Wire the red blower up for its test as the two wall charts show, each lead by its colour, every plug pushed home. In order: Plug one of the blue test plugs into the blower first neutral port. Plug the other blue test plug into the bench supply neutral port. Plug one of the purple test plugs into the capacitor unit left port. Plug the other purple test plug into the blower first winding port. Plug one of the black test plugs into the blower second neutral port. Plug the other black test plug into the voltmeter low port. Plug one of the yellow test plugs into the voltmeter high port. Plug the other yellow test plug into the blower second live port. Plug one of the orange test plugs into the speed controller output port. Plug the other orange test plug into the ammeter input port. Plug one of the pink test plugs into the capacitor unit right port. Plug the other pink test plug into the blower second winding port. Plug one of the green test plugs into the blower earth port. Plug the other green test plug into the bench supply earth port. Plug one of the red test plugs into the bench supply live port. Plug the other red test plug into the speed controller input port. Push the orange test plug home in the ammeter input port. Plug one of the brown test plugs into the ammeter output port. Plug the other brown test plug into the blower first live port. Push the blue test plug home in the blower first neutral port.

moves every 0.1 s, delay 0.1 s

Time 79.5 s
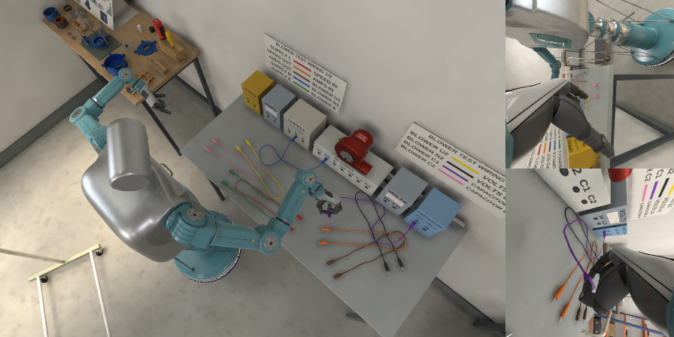C565 R548815335497582443600500495002t518535606i519558608m506545562e483785305 L357803483560576523464500593072t515512623i515395624m506456574e281766440

B503478500
B504471500
B505465500
B505459500
B506453500
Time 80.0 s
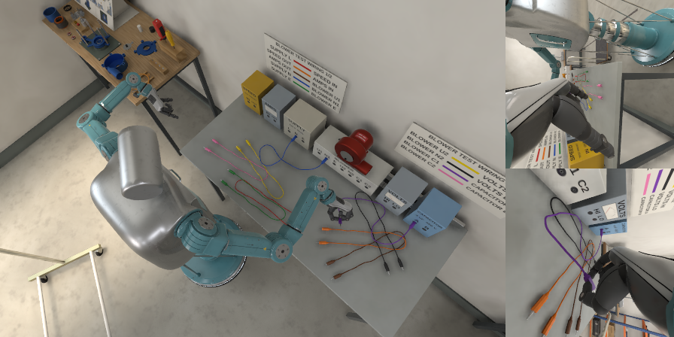C565 R562815325497582443600500495002t518535606i519558608m506545563e497785295 L371803473560576523464500593072t515512623i515395624m506456574e295766430

B507447501
B508443501
B508439500
B509436500
B509433500
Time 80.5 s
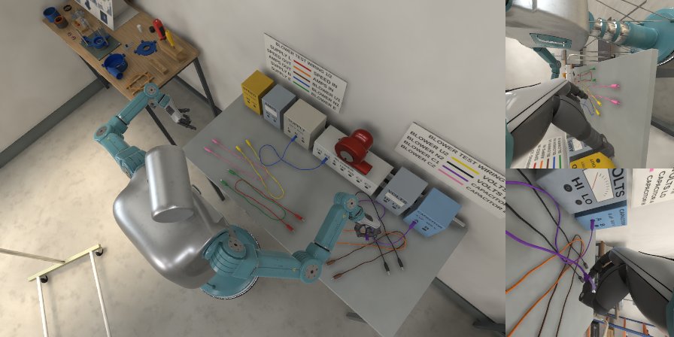C565 R586816308497582443600500495002t518535606i519558608m506545563e517785280 L395803456560576523464500593072t515512623i515395624m506456574e315766415

B509432500
B510431500
B510430501
B509431501
B509433500
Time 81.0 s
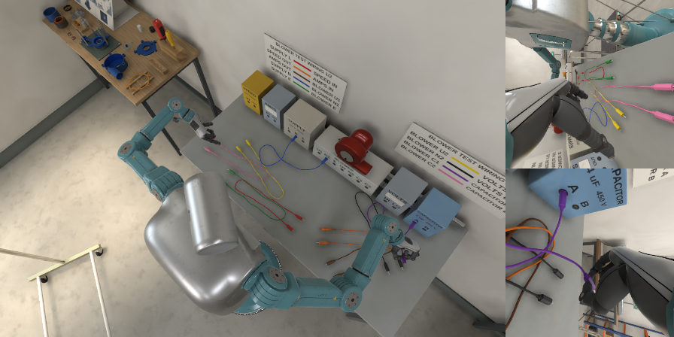C565 R617816285497582443600500496002t518535606i519558608m506545563e548785258 L426803433560577523464500593072t515512623i515395624m506456574e346766392

B509435500
B509438500
B508442500
B507446500
B507451501
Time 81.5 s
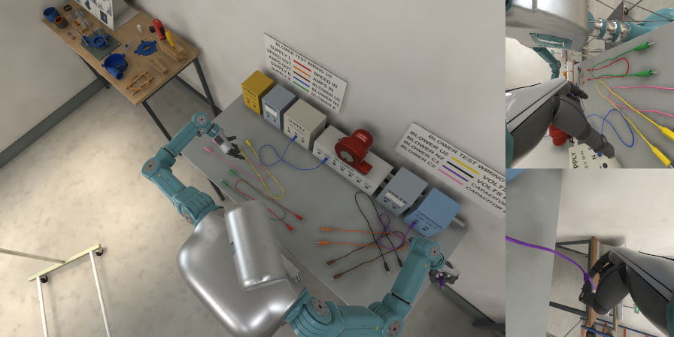C565 R646816265497582443600501496002t518535606i519558608m506545563e577785237 L454803413560577523464500593072t515512623i515395624m506456574e375766372

B506457501
B505463500
B504470500
B503477500
B502484500
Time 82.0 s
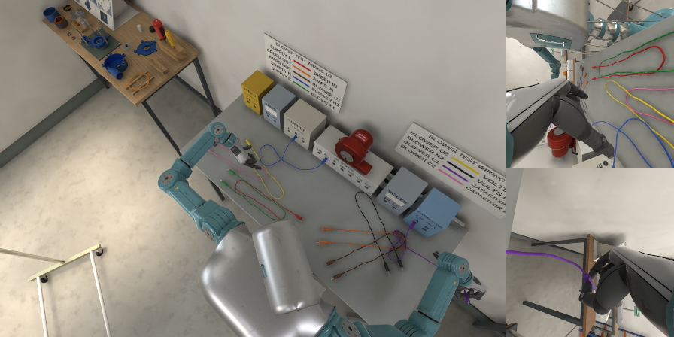C565 R663816252497582443600501496002t518535606i519558608m506545563e596785224 L471803400560577524464500593072t515512623i515395624m506456574e394766358

B501491500
hold
hold
hold
hold
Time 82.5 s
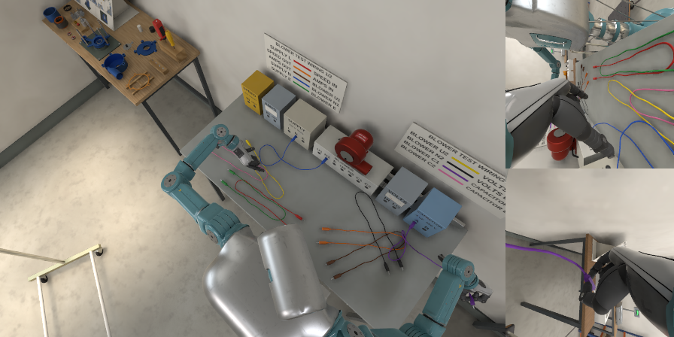C565 R665816251497582443600500496002t518535606i519558608m506545563e600785221 L473803398560577523464500593072t515512623i515395624m506456574e397766355

hold
hold
R490500507500497500500
R480500516500493500500
R470501524500489500500
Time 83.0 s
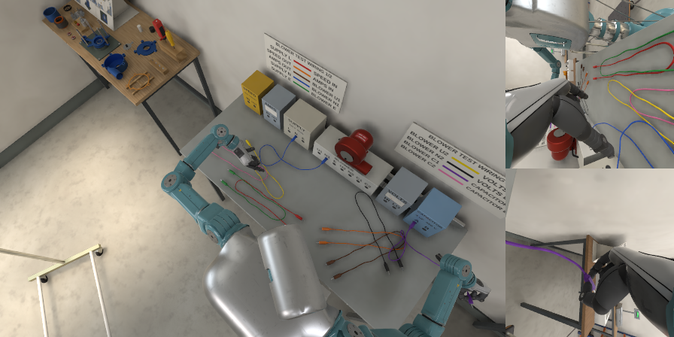C565 R663816253499582443600500499002t518535606i519558608m506545563e599786221 L474803398560577523464500593072t515512623i515395624m506456574e397766355

R464501529500485500500t501509496i501491495
R457502534500481500500
R453502537500477500500t501510495i501489494
R453501537499475501500t502512493i502487492
R454501536499474501500t502514492i503486491e494506498
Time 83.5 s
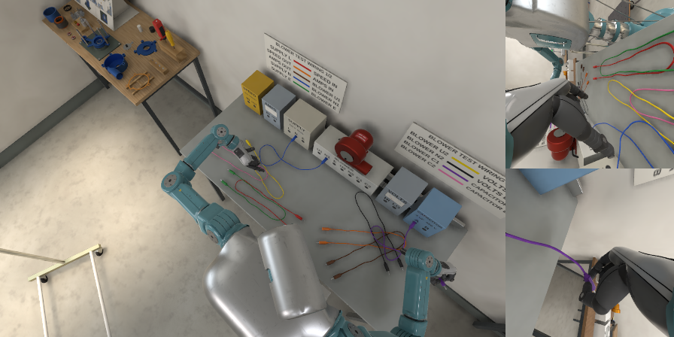C565 R639816271521582446593500536002t518535606i518558608m506545563e593793218 L474803398560577523464500593072t515512623i515395624m506456574e397766355

R457501534500473500500t502516491i503485490
R459502532500473500500t502517490i504483489
R460502532500473501500
R462501532500473501500
R464501532500473500500
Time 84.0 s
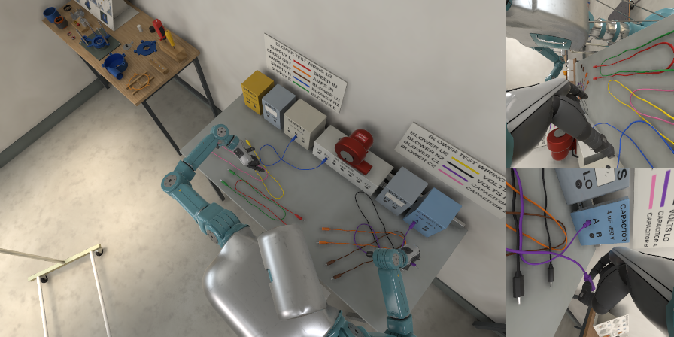C565 R620817286542581460568500573002t519535607i518558608m506545563e591795218 L474803398560577523464500593072t515512623i515395624m506456574e397766355

R466501533500473500500
R468501535500473500500
R471502536500473500500
R473502538501473500500e504498511
R473502539501473501500e505497514
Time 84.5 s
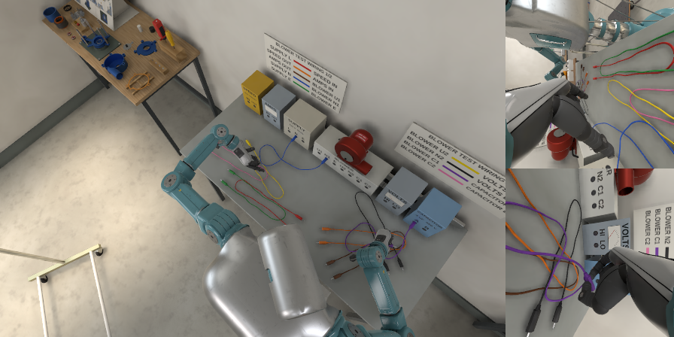C565 R603818305557581485526500597002t519535607i518558608m506545563e589797221 L474803398560577523464500593072t515512623i515395624m506456574e397766355

R473501540500473501500e504497516
R473501541500473500500e503496518
R472502542501473500500
R472502543501473500500
R471502545500473501500
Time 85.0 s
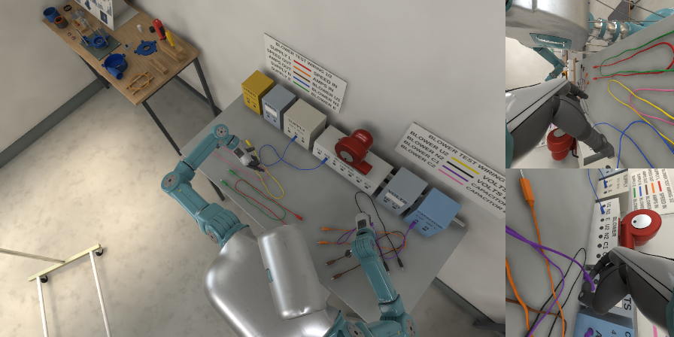C565 R588819327558581513477500597002t519535607i518558608m506545563e591795231 L474803398560577523464500593072t515512623i515395624m506456574e397766355

R470502547500473501500
R470503549501475500500
R474504550501476500500
R488510548500479501500
R504514544500482501500t500518489
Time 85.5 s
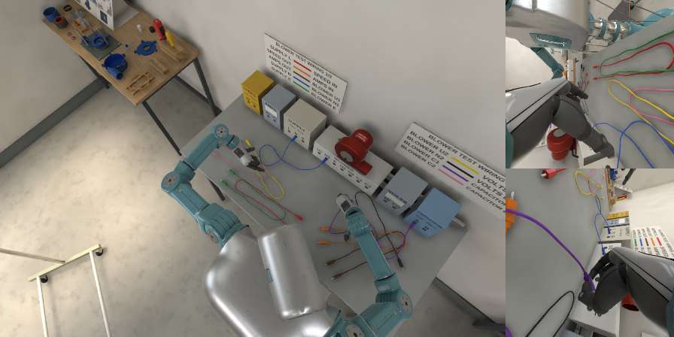C565 R571821355545581538434501575001t519535607i518558608m506545563e590789252 L474803398560577523464500593072t515512623i515395624m506456574e397766355

R517515536501488501500
R522513527501493500500
R521509519500496500500
R516504513
R509500507t500516491i503485490
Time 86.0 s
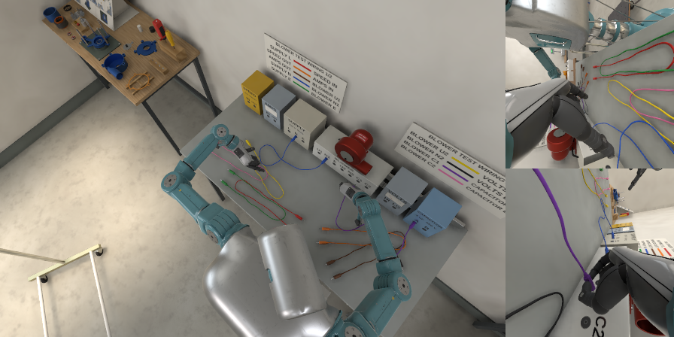C565 R579827368539581544424500565001t519535607i518558608m506545563e588783262 L474803398560577523464500593072t515512623i515395624m506456574e397766355

R503500503t499512494i502488493m500500499
Rt499508496i502492495
hold
hold
Rm500500501
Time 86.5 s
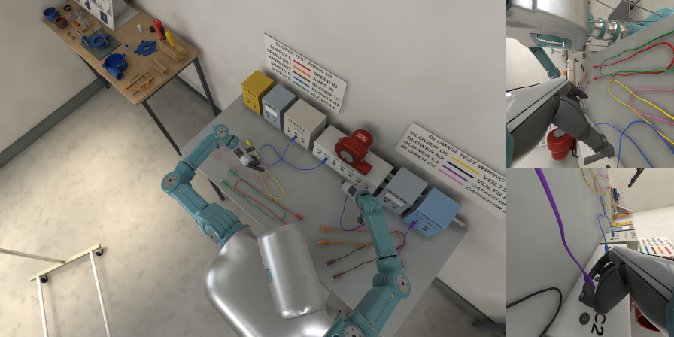C565 R580827370539581544424500565002t518535607i519558608m506545562e588782264 L474803398560577523464500593072t515512623i515395624m506456574e397766355

hold
hold
R502501501492500508500
R503501502485499514500
R503499505488499511500i501491495
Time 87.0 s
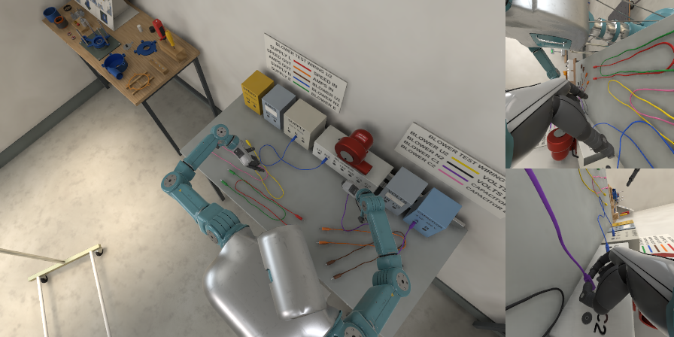C565 R581827370533586538424500566002t517535606i519558608m506545563e588781265 L474803398560577523464500593072t515512623i515395624m506456574e397766355

R504500505495499505500
R506499505499499501500
R506500504
R504500503500499500500
Rt501509495i501490494
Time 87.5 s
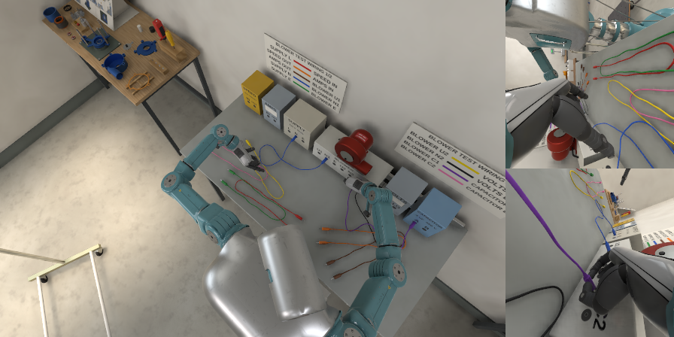C565 R582828371526591531423500564002t518535606i519558608m506545563e584776273 L474803398560577523464500593072t515512623i515395624m506456574e397766355

Rt501511494i502488493
Rt501513493i502487492
Rt501515492i501486491
Rt501517491i498486491
Rt502517490i502484489
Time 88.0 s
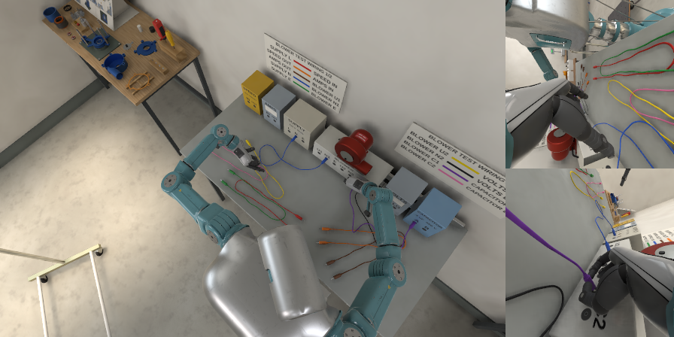C565 R582828372525591532423500563001t518535606i518558608m506545563e584776273 L473803398560576523464500593072t515512623i515395624m506456574e397766355

hold
hold
hold
hold
hold
R502499501
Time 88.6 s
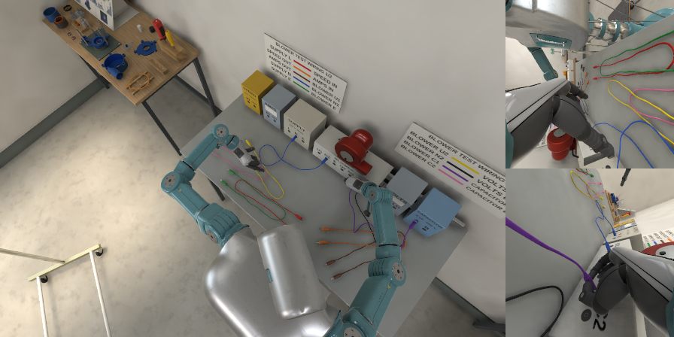C565 R582828372525591531423500563001t518535606i519557608m506545563e584776273 L474803398560577523464500593072t515512623i515395624m506456574e397766355

hold
R502499501504501496500
R502499501509501492500
R502500500513500489500
R501499500514500488500
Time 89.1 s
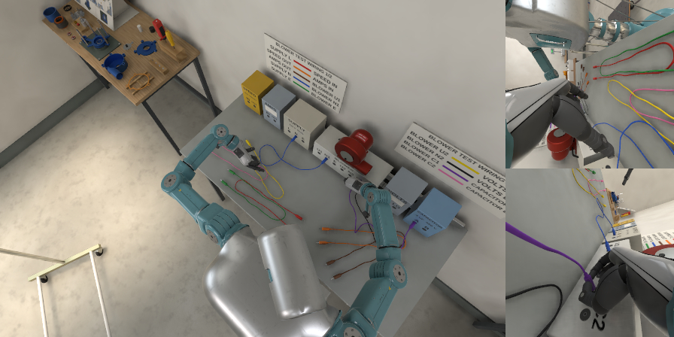C565 R583828372530588536423500564001t518535606i519557607m506545563e585778271 L474803398560577523464500593072t515512623i515395624m506456574e397766355

R501498500508500493500
R501498500498500502500
R501498501495500505500
R501498500497500503500
R501498500
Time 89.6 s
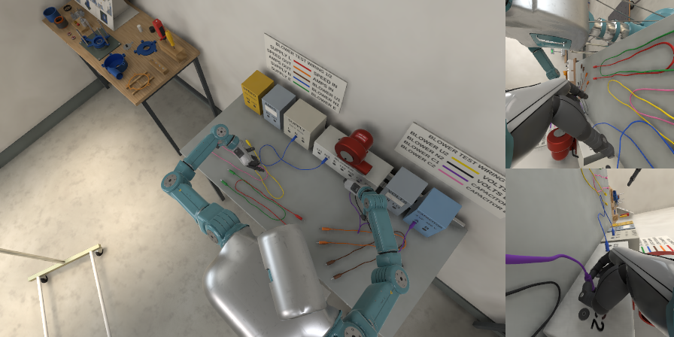C565 R583828372535584542423500564001t519535606i519558608m506545563e586780268 L474803398560577523464500593072t515512623i515395624m506456574e397766355

hold
hold
hold
hold
hold
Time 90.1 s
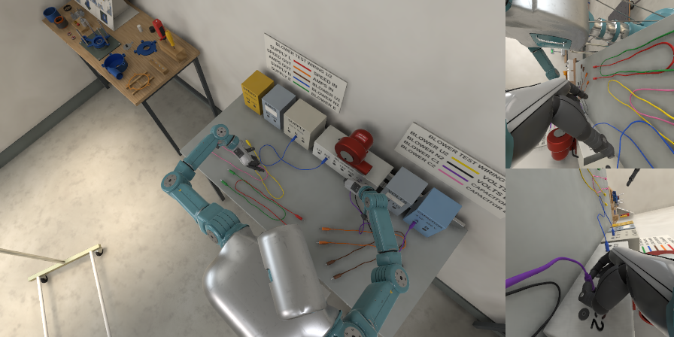C565 R583827372535584542423500563001t519535606i519558608m506545563e586780268 L474803398560577523464500593072t515512623i515395624m506456574e397766355

hold
hold
R506499503499498501500
R509498506498495501500
R512497508
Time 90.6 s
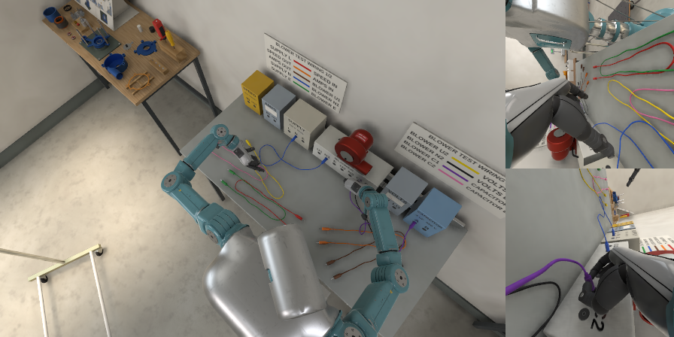C565 R583828372533585542422500562001t519535606i519558608m506545563e586779269 L474803398560577523464500593072t515512623i515395624m506456574e397766355

R512498508501499500500
R511498506501500500500t497517491
hold
Rt498517490i503484490
hold
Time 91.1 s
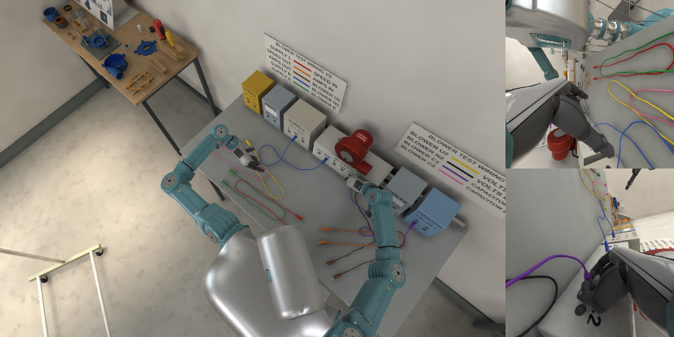C565 R584827374531585542419500559001t522536606i519558608m506545563e584777272 L473803398560576524464500593072t515512623i515395624m506456574e397766355

hold
hold
hold
R503500500t498512494i501488494
R500500498t499504498i500496498
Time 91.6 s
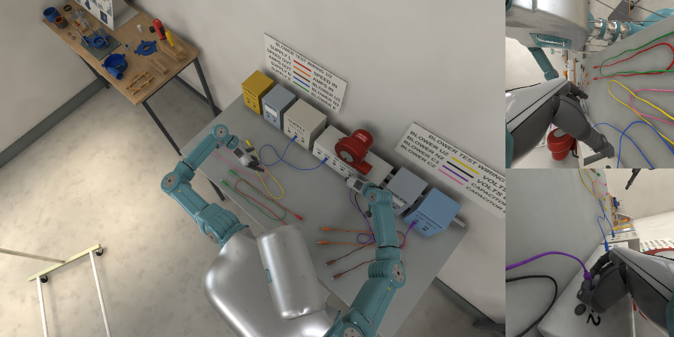C565 R584827374531585542419500559001t522536606i519558608m506545563e584777272 L473803398560576523464500593072t515512623i515395624m506456574e397766355

R499500498t501499500i501500500
Rt501498500i501501500
Rt501497501i501502500
R499499499t500497500i500502499
R497492496t499494500i499507499m500499502e507496495
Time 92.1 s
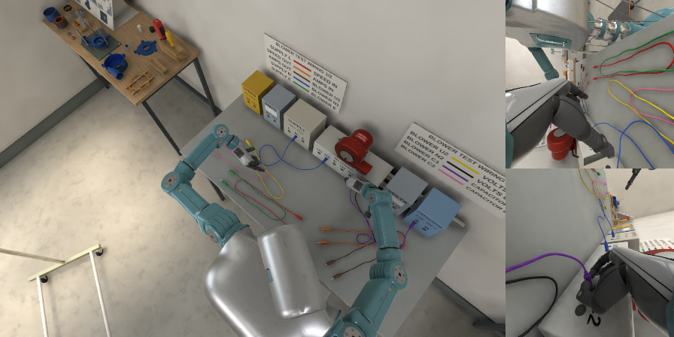C565 R584827374531585543420500560004t522534606i519560608m506545563e585778271 L474803398560577523464500593072t515512623i515395624m506456574e397766355

R495484490t497495501m500499506e514495489
R498479479500501500500t496496500m500498507
R504480468500504501500i499501500m500499507
R514486457500509500500m500500506
R523493450500515500500t499500500
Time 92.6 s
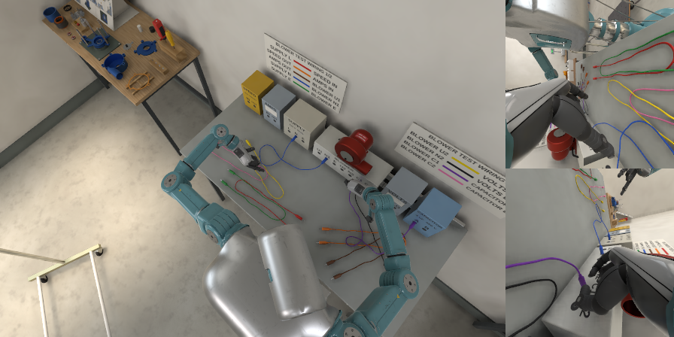C565 R584819366532585542421500562012t519528606i518567607m506543570e593777262 L474803398560576523464500593072t515512623i515395624m506456574e397766355

R528498446501519500500
R529500446501522499500t499500500m500500501
R529500446500524499500
R529500447500526499500
R529500448501527499500
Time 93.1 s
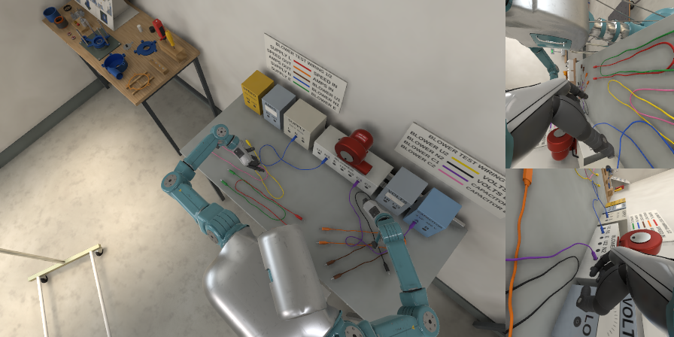C565 R599817338546584529447500585012t518528606i517567607m506543574e602780234 L474803398560576523464500593072t515512623i515395624m506456574e397766355

R528500449500528498500
R527500450500528498500
R526500451500528498500
R526500452499528498500
R526500453499528498500
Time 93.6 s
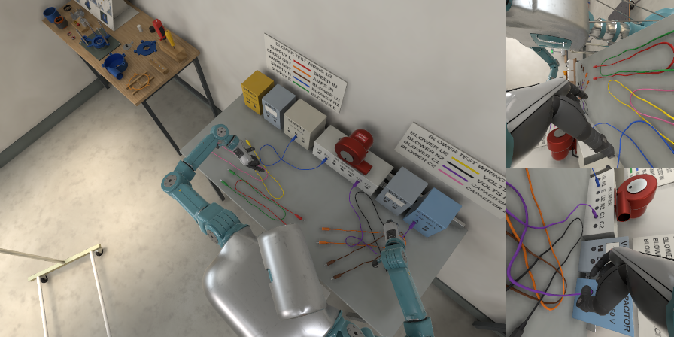C565 R615817311557582504494499600012t517528606i517567607m506543574e601781214 L474803398560576523464500593072t515512623i515395624m506456574e397766355

R526500454499529498500
R525500454499529499500
R525501453499528499500
R526501452498528498500e500492486
R527500451498528498500
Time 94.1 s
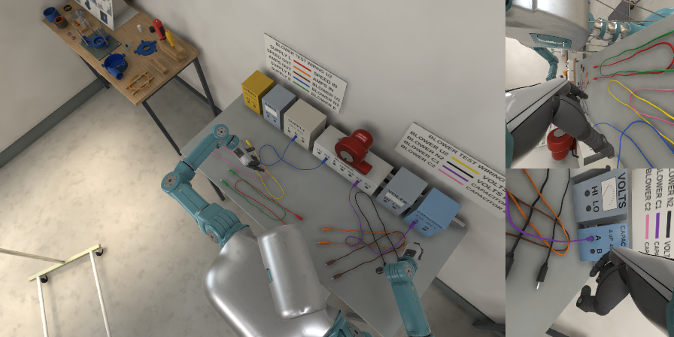C565 R629817285553581475543499590012t517528606i517567607m506543574e600779203 L474803398560576523464500593072t515512623i515395624m506456574e397766355

R528500450498528499500
R528500448498528499500
R529500446498528499500
R530500446498526499500
R530500446498524499500
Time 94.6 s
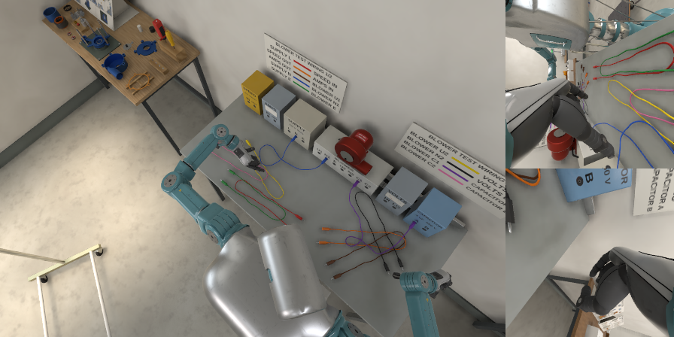C565 R644816258536579450582499557012t517528606i517567607m506543574e600774195 L474803398560577523464500593072t515512623i515395624m506456574e397766355

R527500449498520500500
R524500454498516500500e500483488
R521499462499512500500
R516499471500509500500
R509500484
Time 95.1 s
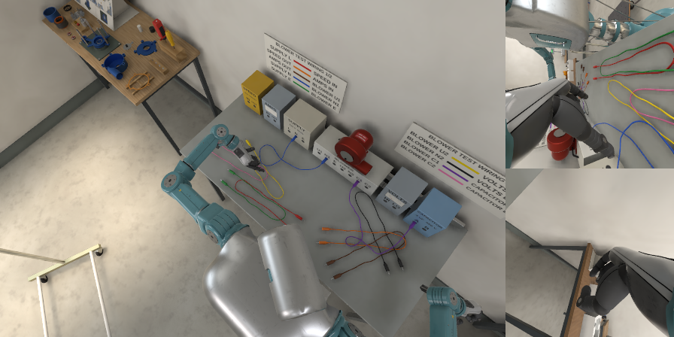C565 R658816231516577438597500525012t517528606i517567607m506543574e599765188 L474803398560576523464500593072t515512623i515395624m506456574e397766355

R503500494499501499500
hold
R500500501500500500500
R500500501
hold
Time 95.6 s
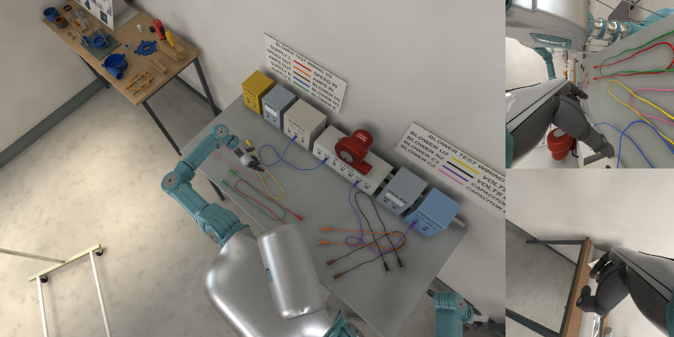C565 R660816228515577437597500522012t517528606i517567607m506543574e599765187 L474803398560577523464500593072t515512623i515395624m506456574e397766355

B500503500
B500511500
B500522500
B500533500
B500543500
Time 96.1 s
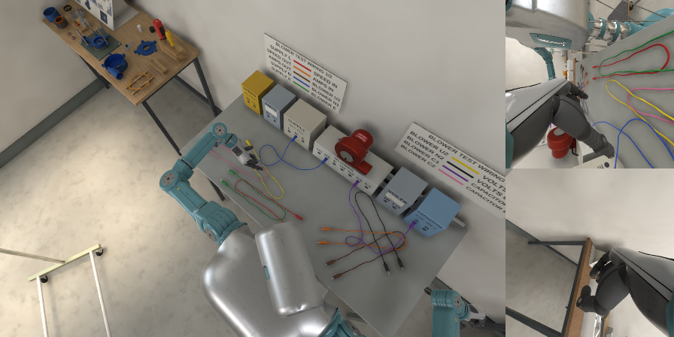C565 R657817231514577438597500522012t517528606i517567607m506543574e596765190 L471803401560577524464500593072t515512623i515395624m506456574e394766358

B499551500
B499558500
B500562500
B500564500
B500564500
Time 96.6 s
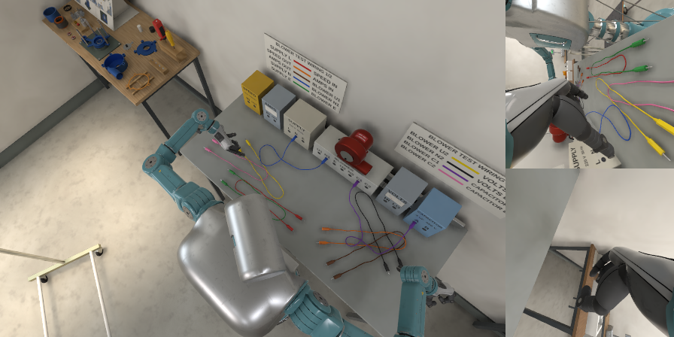C565 R635816251514577438597500523012t517528606i517567607m506543574e575765210 L449803421560577523464500593072t515512623i515395624m506456574e373766378

B499562500
B499558500
B500552500
B500544500
B500535500
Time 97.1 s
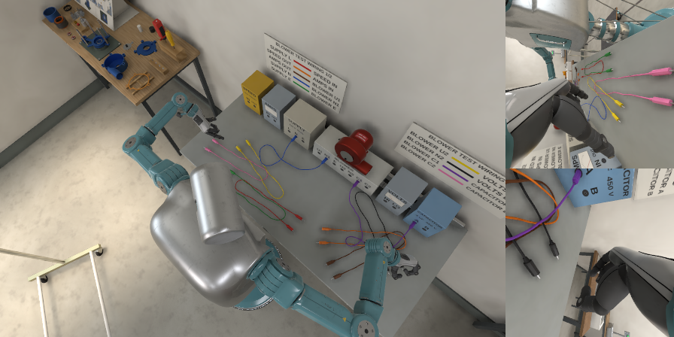C565 R611816274515577438597500523012t517528606i517567607m506543574e550765233 L424803444560576523464500593072t515512623i515395624m506456574e348766401

B500525499
B500513499
hold
hold
hold
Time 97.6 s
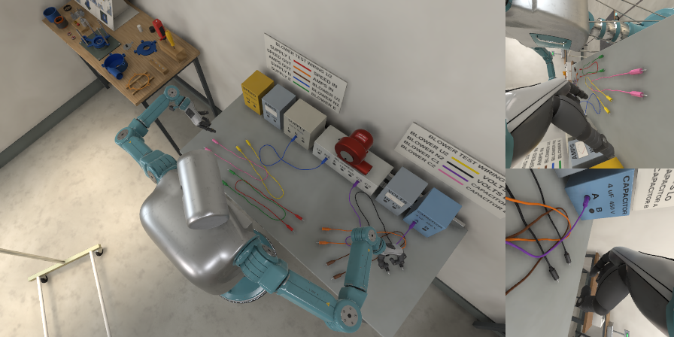C565 R603816282514577438597500522012t517528606i517567607m506543574e542765241 L417803452560577523464500593072t515512623i515395624m506456574e340766409

hold
hold
hold
hold
R501510501
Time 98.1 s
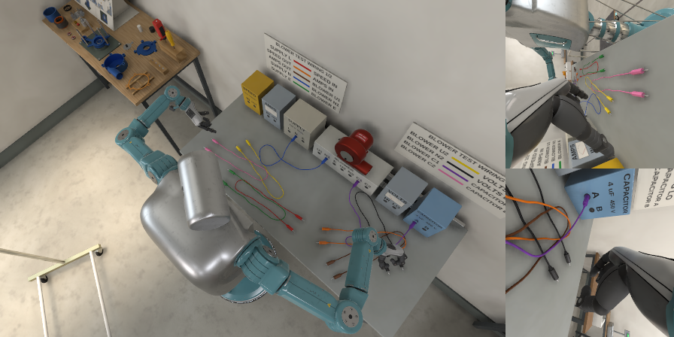C565 R603816282514577438597500522012t517528606i517567607m506543574e542765241 L417803452560577523464500593072t515512623i515395624m506456574e340766409

R502520501
R502524501
R502522501
R501518501
R501513501500499500500
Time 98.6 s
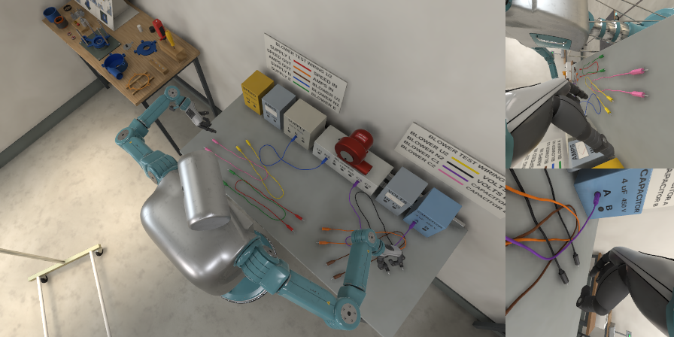C565 R603825282514577438597500522012t517528606i517567607m506543574e541770243 L417803452560577523464500593072t515512623i515395624m506456574e340766409

R500507500
hold
hold
hold
hold
R501509500499500499500
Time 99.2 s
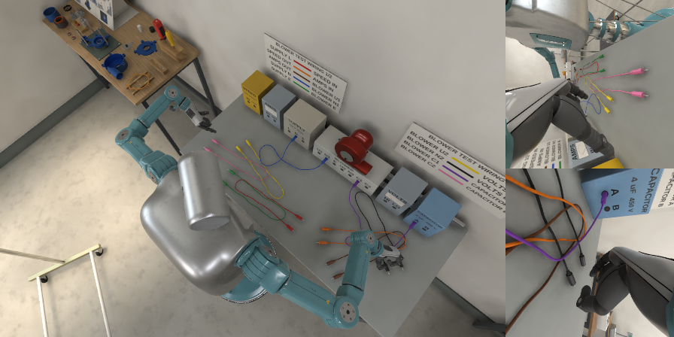C565 R604828282515577438597500523012t517528606i517567607m506543574e541771244 L417803452560577523464500593072t515512623i515395624m506456574e340766409

R501517500
R500521501499501500500
R500519500
R500516500
R500511500
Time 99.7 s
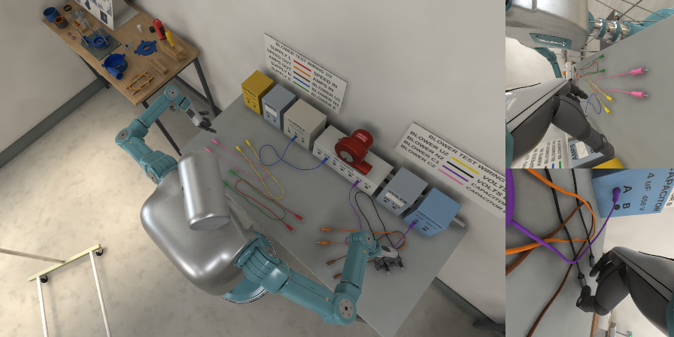C565 R604837282514576436598500522012t517528606i517567607m506543574e540777247 L417803452560577523464500593072t515512623i515395624m506456574e340766409

R500506500
hold
hold
R500494500
R501486500
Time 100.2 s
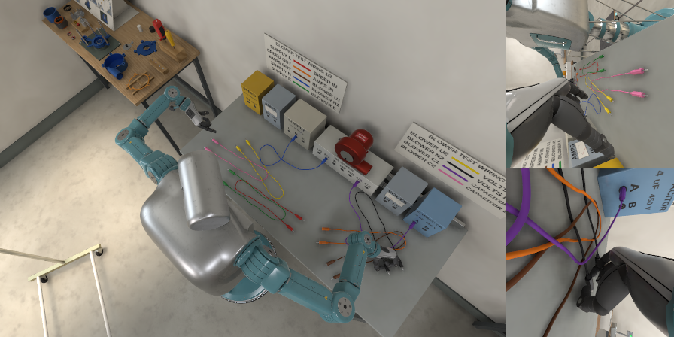C565 R604839282514576436598500522012t517528606i517567607m506543574e539778247 L417803452560577523464500593072t515512623i515395624m506456574e340766409

R501479500
R500478500
R500482500
R500486500
hold
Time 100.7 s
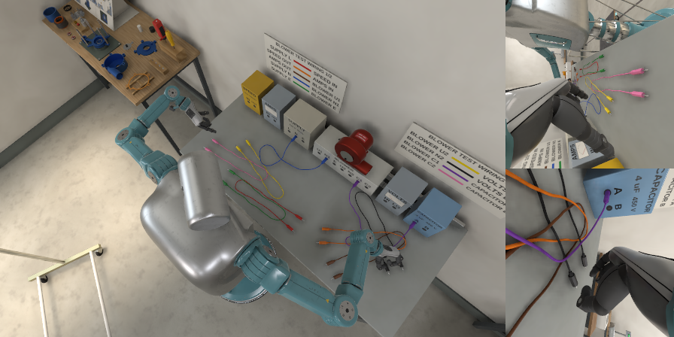C565 R604829282515576437597500522012t517528606i517567607m506543574e541773245 L417803452560577523464500593072t515512623i515395624m506456574e340766409

R500497500
hold
hold
hold
R502509499
R503519498
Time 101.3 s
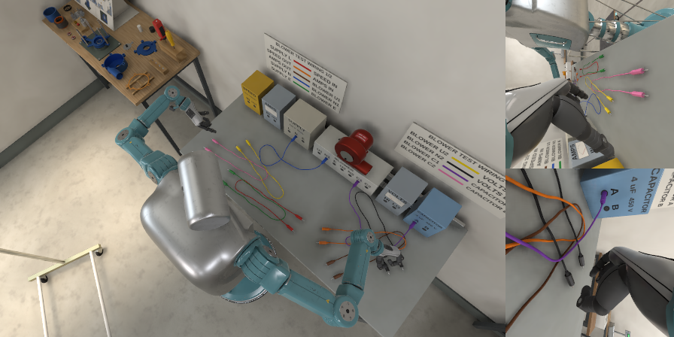C565 R604828282515576436598500522012t517528606i517567607m506543574e541772244 L417803452560577523464500593072t515512623i515395624m506456574e340766409

R502523498501501500500
R501522499
R500517500
R500513500
hold
